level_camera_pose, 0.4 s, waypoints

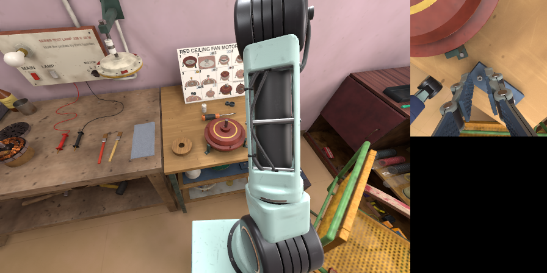R 244 615 474, -1 100 -1, 43 1 90, 20. Base. Camera 669, 0 78 62, 100 0 0
R561654369499600499543501590020 B500500500

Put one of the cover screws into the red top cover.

R561658369500600499543501590000
